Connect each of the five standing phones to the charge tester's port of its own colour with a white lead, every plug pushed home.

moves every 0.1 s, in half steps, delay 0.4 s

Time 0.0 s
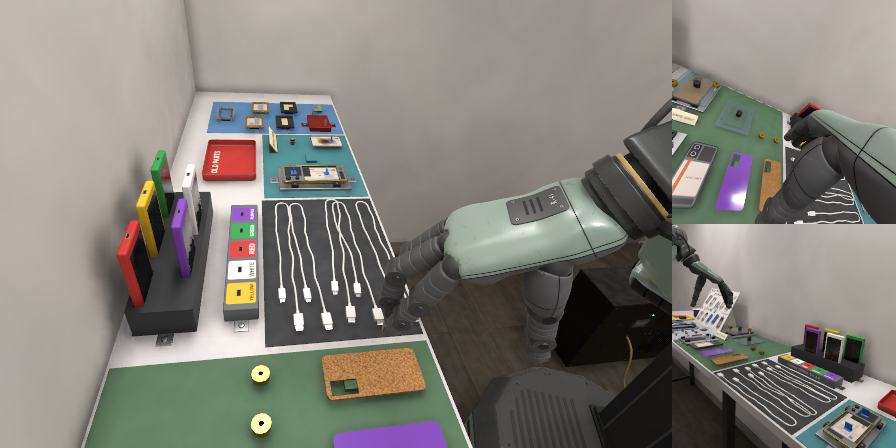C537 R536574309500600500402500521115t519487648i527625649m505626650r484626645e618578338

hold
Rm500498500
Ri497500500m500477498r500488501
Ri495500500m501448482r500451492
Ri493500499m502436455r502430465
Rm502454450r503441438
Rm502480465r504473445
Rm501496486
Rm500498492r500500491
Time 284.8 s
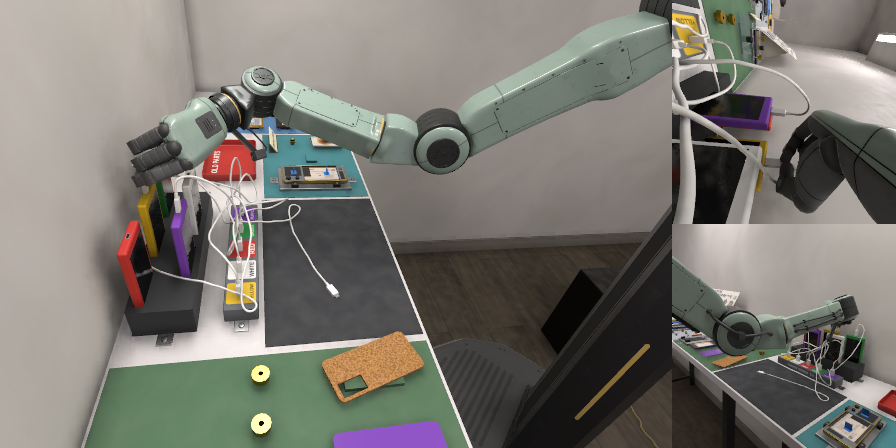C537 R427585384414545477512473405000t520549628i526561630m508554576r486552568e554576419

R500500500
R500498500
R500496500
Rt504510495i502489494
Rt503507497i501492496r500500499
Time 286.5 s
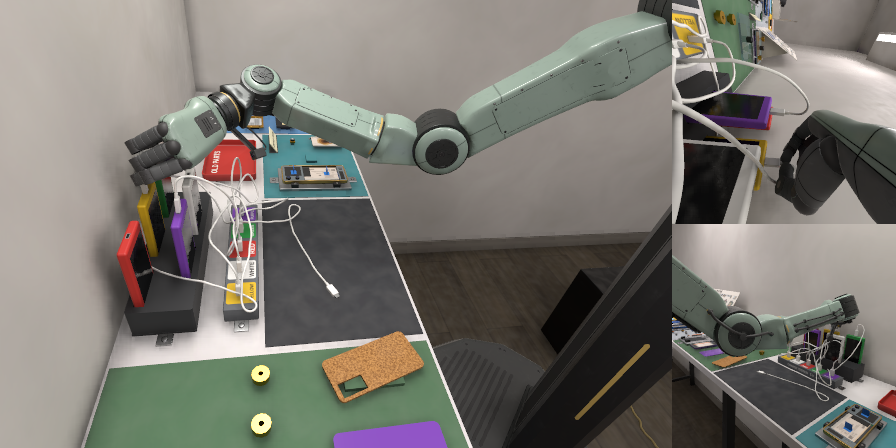C537 R427585384414546477512473404000t521544628i525569630m508553583r486551574e554576419

Ri500499500
Rt504496502
Rt504497502
Rt504498502
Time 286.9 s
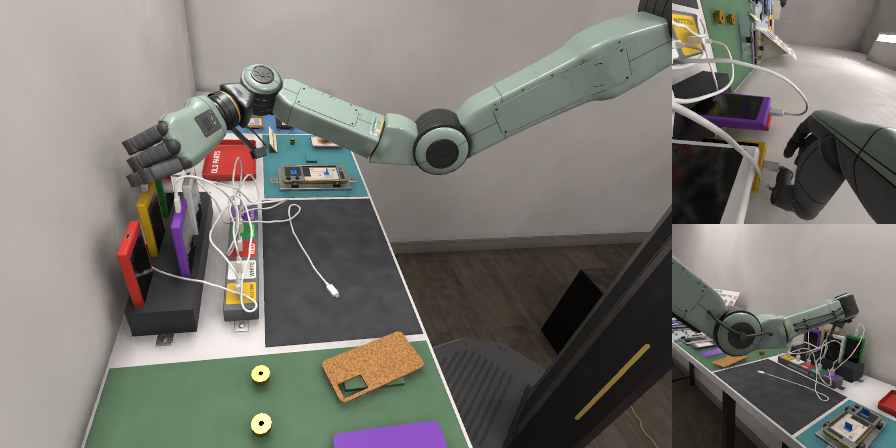C537 R427584383414546477512473404010t521535627i523577631m508552589r486548580e554576419

hold
Rt503498502
R499504502500500500500t501499501
Rt500500501
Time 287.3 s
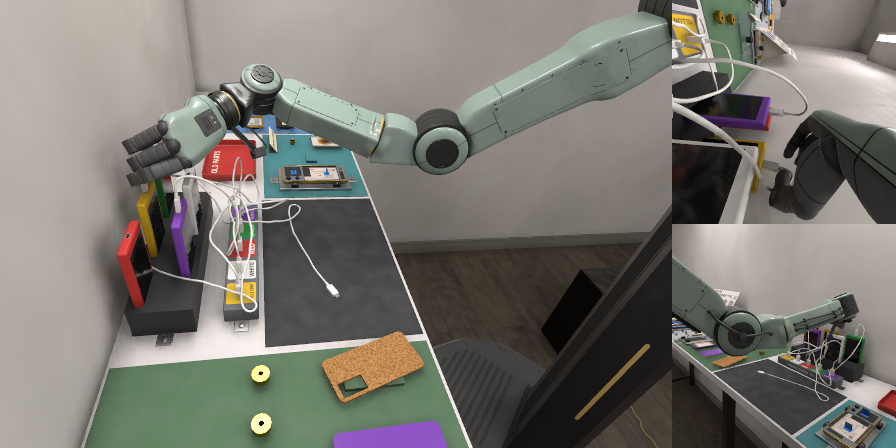C537 R427584383414546477512473404011t522534628i523577631m508552589r486548580e554576419

Rt499501500
R503498500
Rt499501500
R503498500t499501500
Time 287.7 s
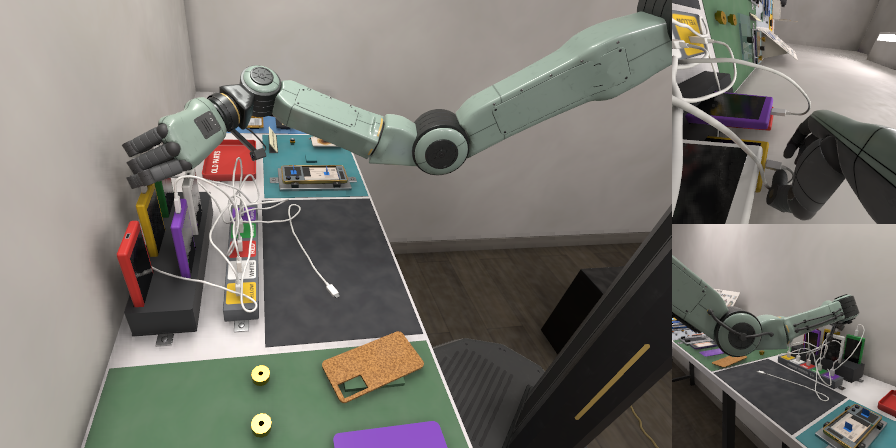C537 R427585384414546477511473404012t525534629i523577631m508552589r486548580e554577419

R506498499
R507498501t499501499
hold
hold
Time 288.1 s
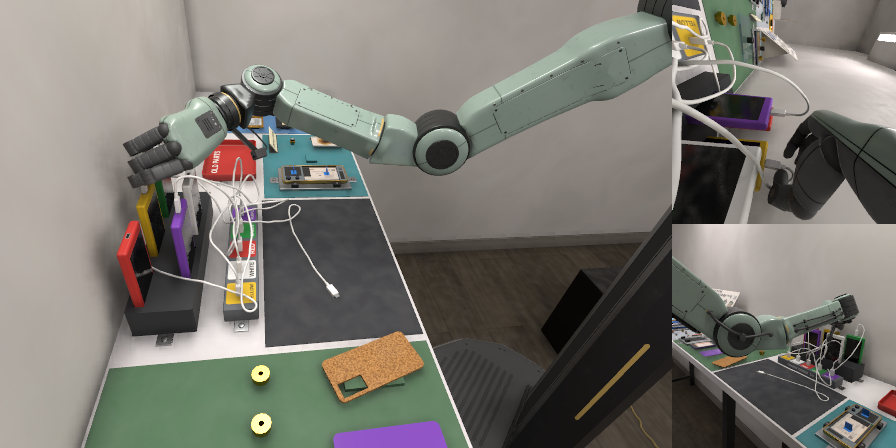C537 R427585384414546477511473404010t523535629i523577631m508552589r486548580e554577419

hold
hold
hold
hold
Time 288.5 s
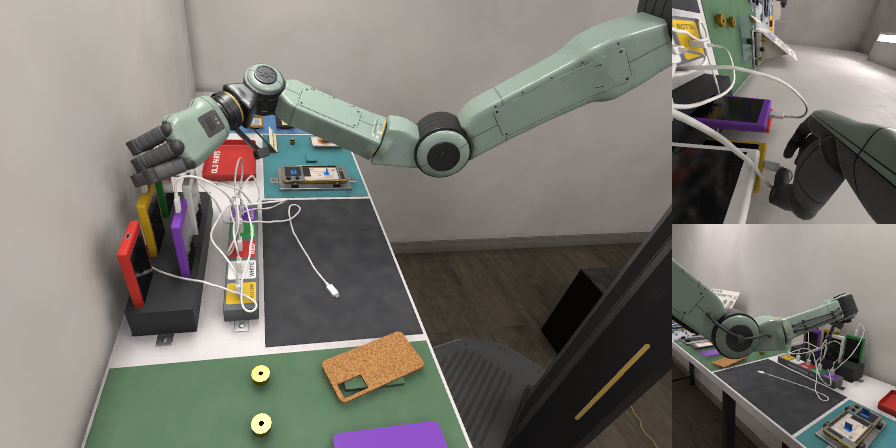C537 R428585384414546477511473404009t522536628i523577631m508552589r486548580e555578419

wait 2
R498500499t500502500i500497500
R496500499t500504500i501495500
Ri501495500
R496498499t500498500i501495500
R497498500i500495500
Ri500495500
Ri500495500
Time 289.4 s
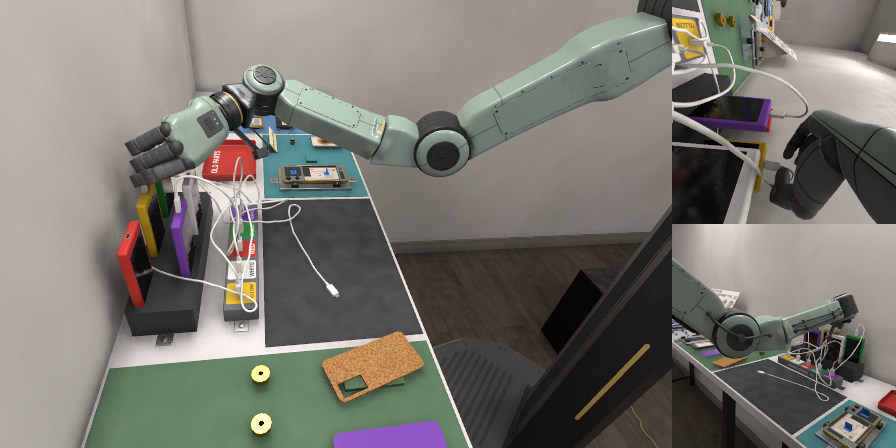C537 R427585383414546477511473404005t522539629i524573631m508552589r486548580e554577419

Ri501495500
Ri501495499
Ri501495499
Ri501495499
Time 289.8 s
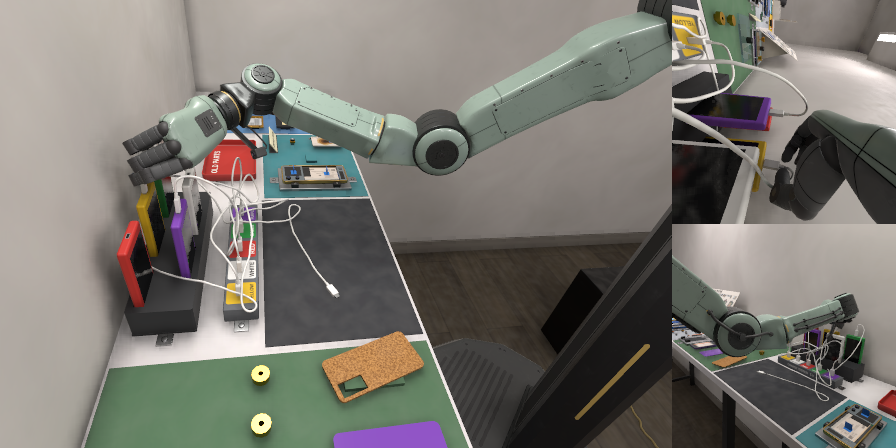C537 R427584383414546477512473404004t522536628i524567631m508552589r486548580e554577419

Rt500502500i500499500r500500499
Rt500505499i500497498m500500498r500500497
Rt501509497i501495496m500500496r500500496
Rt501509496i502492495r500500496
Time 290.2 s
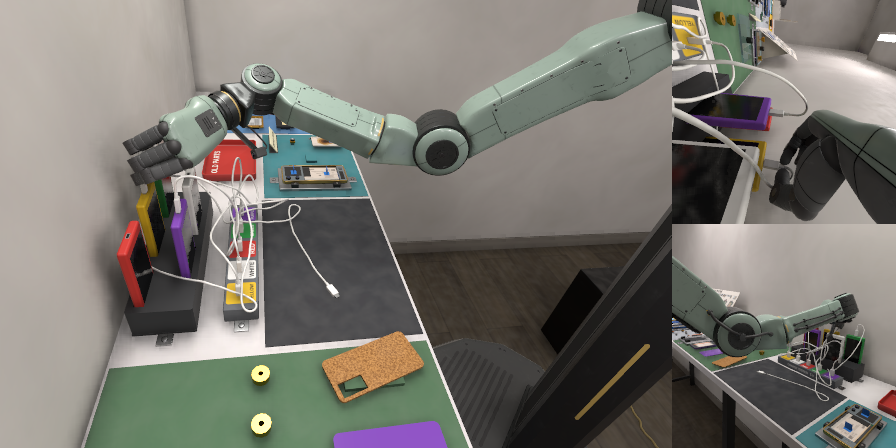C537 R427584383414546477512473404001t522536628i526562630m508552589r486548580e554577419

R500500500t501511496i502490494m500500496r500500496
R500502497t501513494i502487492m500500496r500500497
Rt501514494m500500496r500500497
R498504496m500500496r500501497
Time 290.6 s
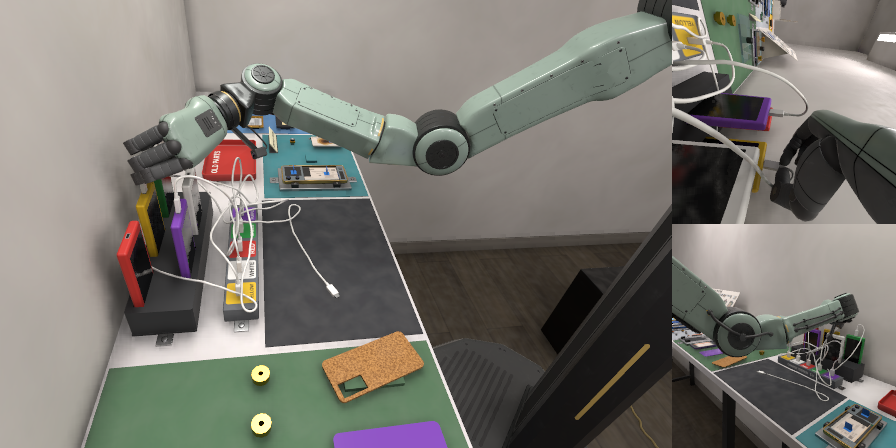C537 R427584383414546477511473404000t522538629i526562631m508552586r486548577e554577419

R499506494m500500496r500501497
R501508496t503514494i503487491m500500496r500501497
R501510498m500501497r500501497
R500512500
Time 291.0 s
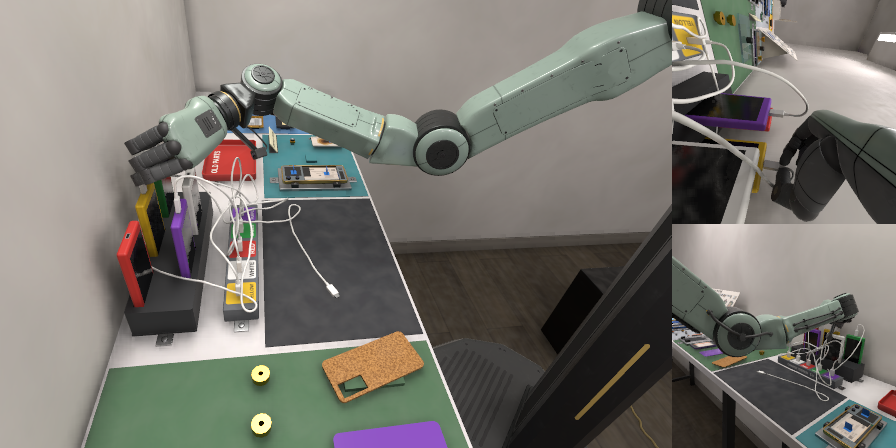C537 R427584383414546477511473404000t521538629i525562631m508552582r487548573e554577419

hold
R498512499m500501499r500502499
hold
hold
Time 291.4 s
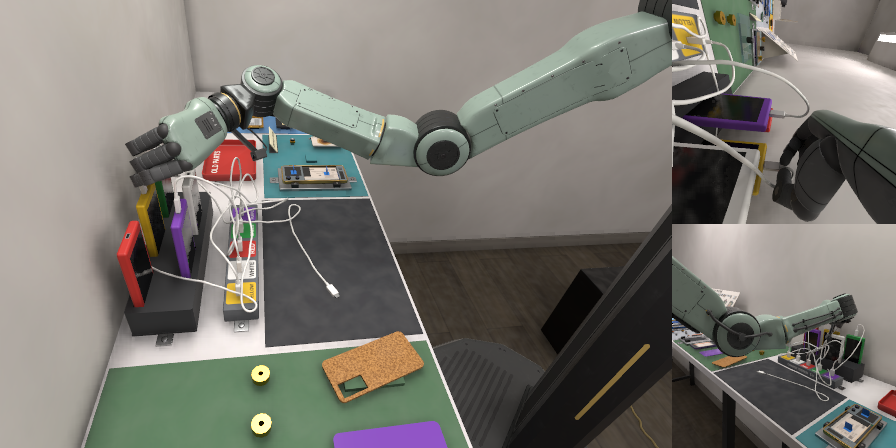C537 R427585383414546477512473404000t520539629i525562631m508553577r486550569e554577418

R500516500
R502518501t504515493i503486490
R500520500i503485490
R500522500
hold
R498520499
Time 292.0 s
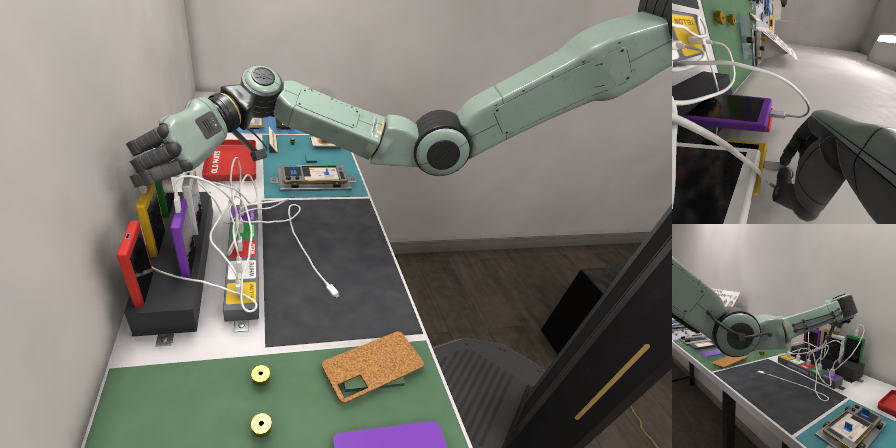C537 R427585383414545477512473404000t520539629i525562631m508554576r486552567e554577418

hold
hold
hold
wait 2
R498514499
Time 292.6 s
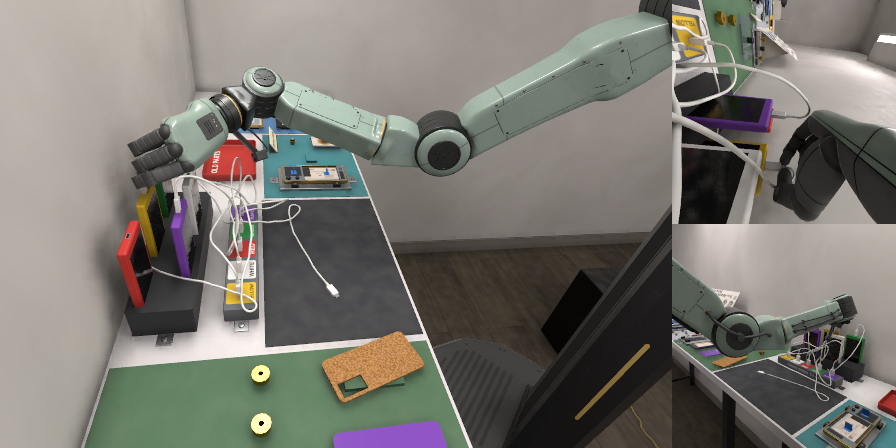C537 R427585383414545477512473404000t519539629i525562632m508554576r486552567e554577418

R498510499
R498506499
R500502500
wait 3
Rt504512495i502492493m500499503r500499503
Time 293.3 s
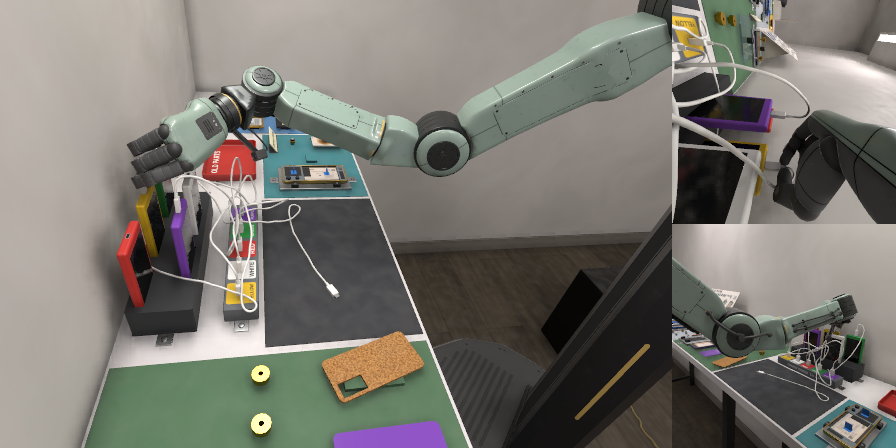C537 R427585383414546477511473404000t519539629i526562632m508554576r486552567e554577418

Rt503504498i499504497m500499507r500497508
Rt502499499i497513499m499499512r500498507
R500502497t502497500i496513500m499499511r500497508
Rt502496501i498510501r500499506
Rt501497500i499503500m500500502
Rt502498500
